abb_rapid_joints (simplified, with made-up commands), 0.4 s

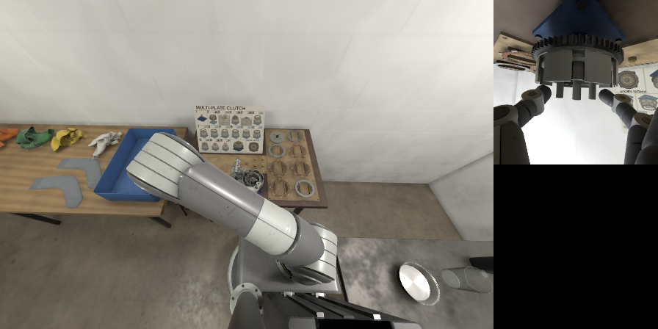R joints -72 51 -16 128 -83 58 68, 432 143 97, 61 -62 -50, 72 70 0, 73, tips 0 -50 176, 30 125 156, 0 46 178, -30 122 159. Torso joints 844. Camera 10 159 874, 55 1 -84, 3 -100 0
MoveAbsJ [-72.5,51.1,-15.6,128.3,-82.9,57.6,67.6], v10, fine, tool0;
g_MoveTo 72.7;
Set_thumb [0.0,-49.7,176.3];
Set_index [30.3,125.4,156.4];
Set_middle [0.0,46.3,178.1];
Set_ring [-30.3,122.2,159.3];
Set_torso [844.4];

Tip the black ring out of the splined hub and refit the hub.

MoveAbsJ [-72.6,50.5,-15.6,128.5,-82.8,57.9,67.2], v10, fine, tool0;
g_MoveTo 42.4;
Set_thumb [0.0,-38.5,175.5];
Set_index [30.3,123.4,158.4];
Set_middle [0.0,30.1,176.3];
Set_ring [-30.3,123.4,158.0];
